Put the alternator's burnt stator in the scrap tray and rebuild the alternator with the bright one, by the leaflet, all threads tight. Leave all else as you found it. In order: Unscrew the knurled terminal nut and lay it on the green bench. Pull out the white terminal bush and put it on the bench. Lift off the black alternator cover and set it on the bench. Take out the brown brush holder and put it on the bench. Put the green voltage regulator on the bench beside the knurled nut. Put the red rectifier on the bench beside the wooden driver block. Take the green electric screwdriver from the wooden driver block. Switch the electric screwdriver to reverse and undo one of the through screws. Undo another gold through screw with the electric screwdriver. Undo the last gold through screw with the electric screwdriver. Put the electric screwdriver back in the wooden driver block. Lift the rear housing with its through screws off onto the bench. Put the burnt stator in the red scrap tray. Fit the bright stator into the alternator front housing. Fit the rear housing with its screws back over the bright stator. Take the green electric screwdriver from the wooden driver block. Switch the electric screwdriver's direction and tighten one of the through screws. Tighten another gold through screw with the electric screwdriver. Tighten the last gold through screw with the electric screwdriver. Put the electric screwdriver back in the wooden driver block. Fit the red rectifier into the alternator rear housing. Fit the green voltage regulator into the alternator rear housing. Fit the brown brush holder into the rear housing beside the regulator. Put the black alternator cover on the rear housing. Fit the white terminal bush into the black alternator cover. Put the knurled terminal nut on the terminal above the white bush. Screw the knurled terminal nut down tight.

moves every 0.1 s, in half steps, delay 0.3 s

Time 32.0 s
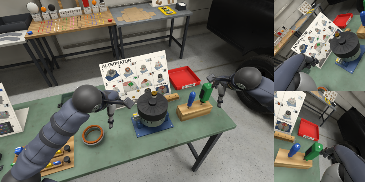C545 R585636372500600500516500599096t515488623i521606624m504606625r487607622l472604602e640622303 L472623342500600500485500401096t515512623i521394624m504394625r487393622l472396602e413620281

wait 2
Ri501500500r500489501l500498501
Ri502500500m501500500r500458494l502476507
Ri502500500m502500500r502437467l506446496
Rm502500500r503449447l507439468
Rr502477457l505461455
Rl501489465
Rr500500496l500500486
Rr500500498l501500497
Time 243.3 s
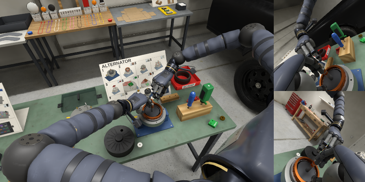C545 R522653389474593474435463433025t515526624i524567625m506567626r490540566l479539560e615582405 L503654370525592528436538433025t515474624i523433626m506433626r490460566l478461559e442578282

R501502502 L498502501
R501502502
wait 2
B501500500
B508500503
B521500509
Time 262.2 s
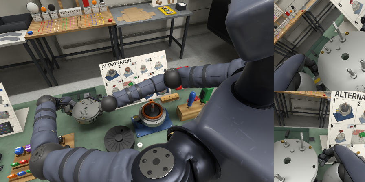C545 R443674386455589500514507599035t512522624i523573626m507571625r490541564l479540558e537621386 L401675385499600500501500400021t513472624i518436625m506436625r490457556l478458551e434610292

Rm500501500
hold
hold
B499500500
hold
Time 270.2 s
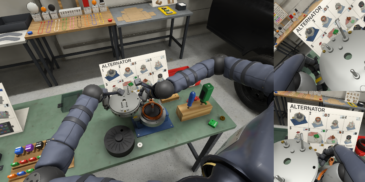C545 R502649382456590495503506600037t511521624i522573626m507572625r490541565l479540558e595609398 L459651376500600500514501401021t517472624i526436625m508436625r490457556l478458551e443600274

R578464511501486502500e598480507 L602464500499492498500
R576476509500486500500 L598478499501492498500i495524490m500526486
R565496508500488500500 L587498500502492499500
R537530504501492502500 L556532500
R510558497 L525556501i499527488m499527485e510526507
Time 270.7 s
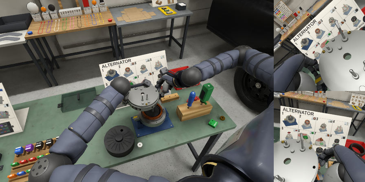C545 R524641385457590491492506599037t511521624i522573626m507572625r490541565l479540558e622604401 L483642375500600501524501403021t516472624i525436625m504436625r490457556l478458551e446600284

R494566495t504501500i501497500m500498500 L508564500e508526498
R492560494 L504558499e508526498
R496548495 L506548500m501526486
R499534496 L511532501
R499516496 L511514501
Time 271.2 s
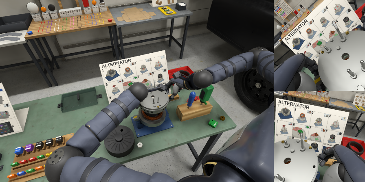C545 R532653387457590489487506599036t511522624i522574626m507571625r490541565l479540558e630609398 L491655375499600501527501404021t513472624i520436625m504436625r490457556l478458551e449607286

hold
L506500500
hold
R496500495
R495506491499498502500 L507502496500498500500
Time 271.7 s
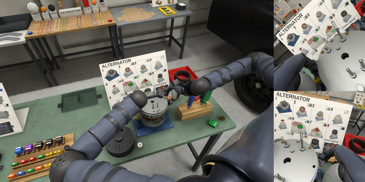C545 R532659387457590489487506599035t511522624i523574626m507570625r490541565l479540558e631611397 L492661375500600501527501404021t513472624i520435625m504436625r490457556l478458551e449609286

R495512489499496502500 L507508494
R495522491 L507522494
R495530491 L507532496
R494532493 L506534498
R493520498 L505520503502500501500
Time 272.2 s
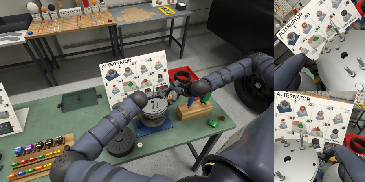C545 R532661386456589489487506599036t512522624i523575626m507570625r490541565l479540558e631612396 L492662374499600501528501404021t513471624i519435625m504435625r490457556l478458551e449610285

R496508495
L509498502
hold
hold
hold
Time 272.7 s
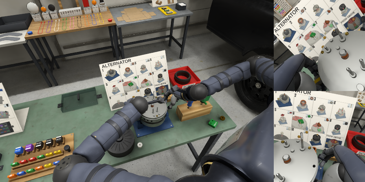C545 R532667386457589488486506599036t512521624i523574626m507570625r490541565l479540558e631615395 L492668373498600501528501404021t513471624i520435625m504436625r490457556l478458551e450613285

hold
R498502494e496498501 L509502502
R498508492501500502500e496500501 L509508502502502499500
R496506495
hold
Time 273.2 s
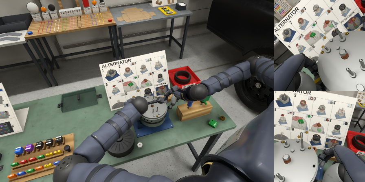C545 R532668386457589488486506599036t512521624i523574626m507570625r490541565l479540558e631615395 L492669374498600501528501404021t513471624i520435625m504435625r490457556l478458551e451613285

hold
hold
R496500495 L507500502
R496504495 L507504502t509450471m501526485
R494506495 L506506500
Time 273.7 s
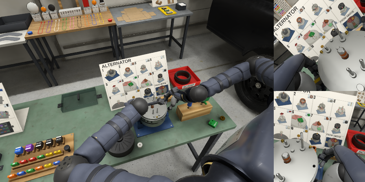C545 R532669386456589489487506599036t512521624i523574626m507570625r490541565l479540558e631615395 L492670374498600501528501404021t513471624i520435625m504435625r490457556l478458551e451614284

R494506495 L506504500
R496502495 L507502502
hold
hold
hold
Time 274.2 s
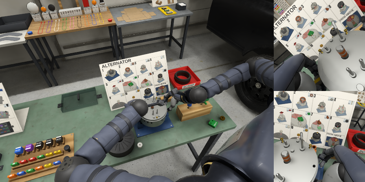C545 R532671386456589489487506599036t512521624i523574626m507570625r490541565l479540558e631616395 L492672373498600501528501404021t513471624i520435625m504436625r490457556l478458551e451615284

R496498499501494502500 L508498500502498499500
R494498502501492502500 L510498497502494499500
Ri501498499m500501500
R495498497
R496498493498504501500 L506498505499508498500
R499498488500512500500 L505498509499514498500
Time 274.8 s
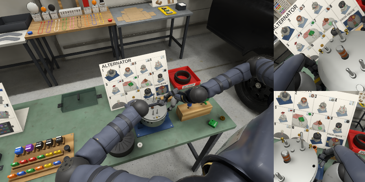C545 R532671386456589488484505599036t512521624i522573626m507570625r490541565l479540558e632615395 L492672373498600502531502405021t512471624i520435625m504435625r490457556l478458551e451616284

R499498488i501496500m500499500 L505498509502510499500
R496498493t503501500
R495498497499496502500 L506498500500498500500
R494498500499492502500 L508498498500496500500
L508498498502496499500
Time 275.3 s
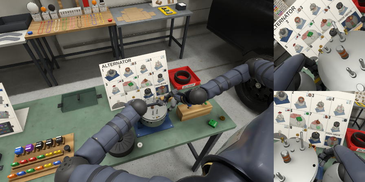C545 R532671385456589491490505599035t512522624i523574626m507571625r490541565l479540558e630617394 L492672374499600501525502403021t513471624i520435625m504436625r490457556l478458551e451615284

Ri501498500m500502500
hold
Ri501497500m500499500
hold
R496498493500502500500 L506498505500506500500e497490505
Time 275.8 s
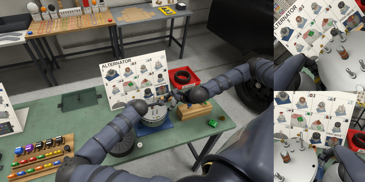C545 R532671386456589489487505599036t513521624i523574626m507572625r490541565l479540558e631616394 L492672374498600501528502404021t513471624i520435625m504435625r490457556l478458551e451615284

R495498489500506500500 L504498507500510500500
R495498489 L504498505501508498500
R495498491 L506498500501502498500
R496498499499490502500 L511498495502492499500
R495498506499482502500 L514498490502484499500
R493498506500486500500 L513498494500488500500
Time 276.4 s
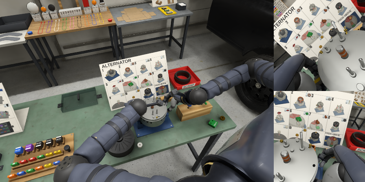C545 R532671385456589491491505599034t512522624i523575626m507570625r490541565l479540558e630617394 L491672374499600501524501403021t513471624i520435625m504436625r490457556l478458551e451614284

R492498502i501498499m500502500 L508500500500498500500
R494498493501502502500 L506498500500506500500
R494496487499506502500 L505498503501508498500
R495496489499506502500 L505498503501506498500
hold
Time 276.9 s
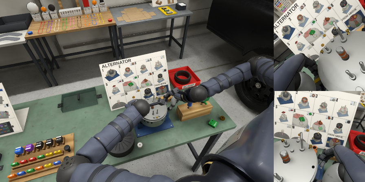C545 R532671387457589488483505598035t513521624i523571625m507571625r490541565l479540558e632616394 L492672373498600501531502405021t512471624i520435625m504435625r490457556l478458551e451615284

Ri500496500m500498500
R494496495500498500500
hold
hold
R492498500501492502500 L506498498500496500500
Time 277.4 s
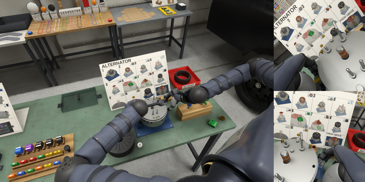C545 R532671386456589489487506599034t512523624i523573626m507570625r490541565l479540558e631617394 L492672373499600501528502404021t513471624i520435625m504435625r490457556l478458551e451615284

R488498503501488502500e502486508 L505498494500492500500
R491498498i501499500m500502500 L506498492502494499500
R495496489 L508498491
R501496483500508500500 L508498500500510500500t511452472i500528488m501528485
R505496480500518500500 L507498510500520500500
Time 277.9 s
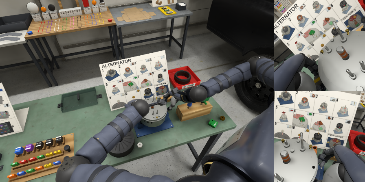C545 R532671387456589487482505598035t512521624i522571625m507570625r490541565l479540558e632615395 L492672373498600502532502405021t512471624i520435625m504435625r490457556l478458551e451616284

R501498487499514502500 L506498513499516498500
R495498497499504502500i501495499m500498500 L505498511
R492498502500494500500 L507498502502498499500t509450471m502526486
R492498502500488500500 L507498496502492499500
L507498496502492499500
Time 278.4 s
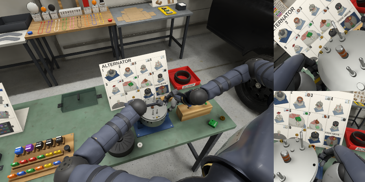C545 R532671385455589491492506599035t512523624i523575626m507571625r490541565l479540558e630617394 L492672374499600501523501403021t514472624i520436625m503436625r490457556l478458551e451614284

hold
hold
hold
R503496497 L504498499500502500500t504472490i501515495m501514494
R510496499 L499498498t500499500i500501500m500501500
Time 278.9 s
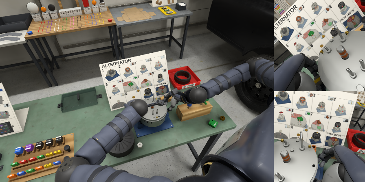C545 R532671386456589489487506599035t513521624i523573625m507570625r490541565l479540558e631616395 L492672374499600502528502404021t513472624i520436625m503436625r490457556l478458551e451615284

R511498501 L498498499t500501500i499498500m500499500
R511498501i500501500m500502500 Lt499502500i499497500m499497500
R509500502t500499500m500503500r500499501l500500502 L497500497t499503499i499497499m499497499
R509500504 Lt500508499i500493500m500492500r500501502l500501501
R507500502r500500501 L498496499t501509500i502490500m502490500r500501504l501502505
R507498502 L500488500t502506500i503493500m503493500l500501503e495486504
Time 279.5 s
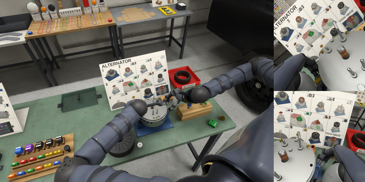C545 R534671386456589489486506599033t515522624i524571625m507571625r490541565l479540558e634615394 L491672373499600501527502404027t513475624i520433626m503433625r490457556l478458551e451615283

R506486500l500499500 L500468500t501501501i503498500m503498500r500501506l501502503
R502470501 L500450500t501499500l501502503
R500446500e499474511 L494436495r500501505
R500428500e498464515 L488430487r500500502
R499418498e498462515 L467440464r500500502l500500501
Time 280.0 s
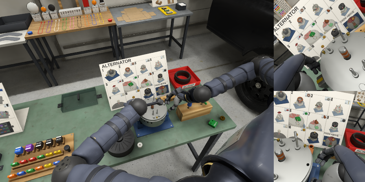C545 R536669386456589489486506599036t515521624i524572625m507572625r490540566l478539560e636614394 L491667373499600502527502404043t514483624i523424625m506424625r490459562l478461556e449611284

R499422498 L444454441
R499440498 L432460430l500499501
R499460498 L431460428
R500480500 L434460430498500499500l500499501
L434462432
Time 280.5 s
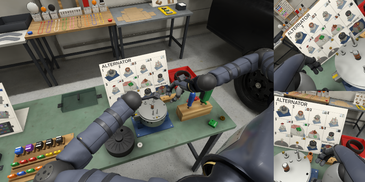C545 R536649387456589489487506599036t515521624i524572625m507573625r490540566l478539560e636605398 L482652364499600502527502404042t515482624i523425625m506424625r490460566l478462558e442602270

L434462432e497458403
L432462430e504454407
R499500498 L432460430
L434460430
L434460432
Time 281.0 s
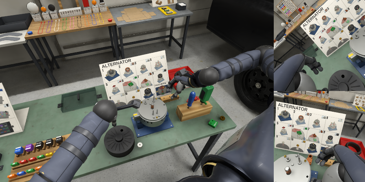C545 R536646387456589489486506599036t515521624i524572625m507573625r490540566l478539560e635604398 L463641345499600501527501404042t515482624i523425625m506424625r490460566l478461559e440591243

L433462432498500499500
L433462432
L434462432
L437464433
L441466440
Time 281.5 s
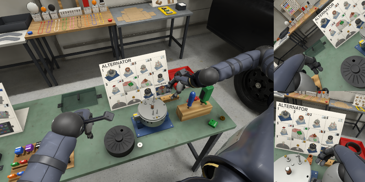C545 R536646386456589489486506599036t515521624i524572625m507573625r490540566l478539560e635604398 L445630326500600500527500404042t515482624i523425625m506424625r490460566l478461559e447584220

L456474456
L473484472
L488494487
L495498497
hold
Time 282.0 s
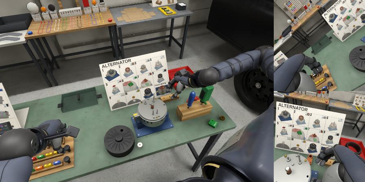C545 R536646386456589489486506599036t515521624i524572625m507573625r490540566l478539560e635604398 L430621311500600501527501404042t515482624i523425625m506424625r490460566l478461559e453581209

hold
B499500499
B491500489
B479500474
B471501462
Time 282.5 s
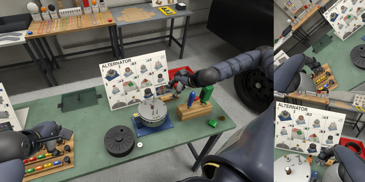C545 R536646386456589489486506599036t515521624i524572625m507573625r490540566l478539560e635604398 L429621310500600500527500404042t515482624i523425625m506424625r490460566l478461559e453581209

R510494493 B472501463
B483500478
hold
hold
hold
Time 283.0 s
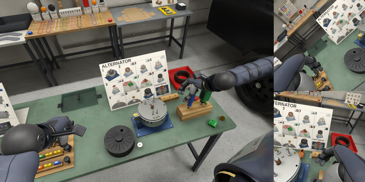C545 R555645380455589494497505600036t515521624i524572625m507573625r490540566l478539560e655604381 L441620314499600500517500402042t515482624i523425625m506424625r490460566l478461559e453581213

hold
R508496493
hold
hold
hold
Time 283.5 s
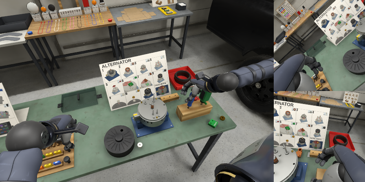C545 R554646381455589493497506600036t515521624i524572625m507573625r490540566l478539560e654604382 L439622315500600500517500402042t515482624i523425625m506424625r490460566l478461559e453581212

hold
R500482500
R506464500
R523458508504494491500
R538462522505488482500
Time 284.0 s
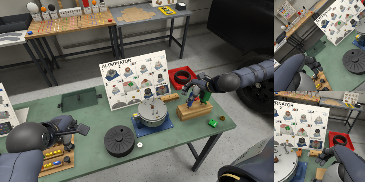C545 R554646380455589493497506600036t515521624i524572625m507573625r490540566l478539560e654604382 L439621315500600500517500402042t515482624i523425625m506424625r490460566l478461559e454581212

R551476531506484477500
R559492537507482473500
R563498538508482471500
R565498537511482472500
R562498536511480472500
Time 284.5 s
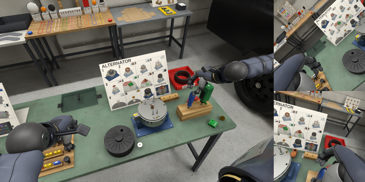C545 R564637385468595494488503599036t515521624i524572625m507573625r490540566l478539560e663595380 L440621315500600500517500402042t515482624i523425625m506424625r490460566l478461559e454581212

R558500533509482473500e536474479
R547500526506486477500
R533500520504490484500
R517500510
R505500503501498498500
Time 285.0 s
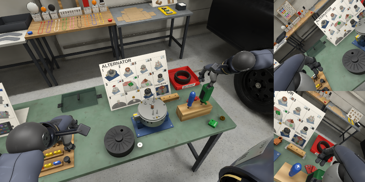C545 R581637395495600499471500596036t515521624i524572625m507573625r490540566l478539560e673589374 L440621315500600500517500402042t515482624i523425625m506424625r490460566l478461559e454581212

hold
hold
hold
hold
Rt500496501i500505502m500502501r500499501
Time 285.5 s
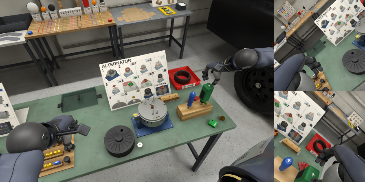C545 R585637397500600500468500595036t515521624i524572625m507573625r490540566l478539560e674588373 L440621315500600500517500402042t515482624i523425625m506424625r490460566l478461559e454581212

Rt500486502i499516503m499510502r500498512l501499504
Rt500475501i498525501m498522502r498508538l501501526
Rt501472498i497523498m498527500r496542553l497524546
Rt501480497i498517496m498523498r497567540l492559539
Rl492562516
Rr501525501l496537498
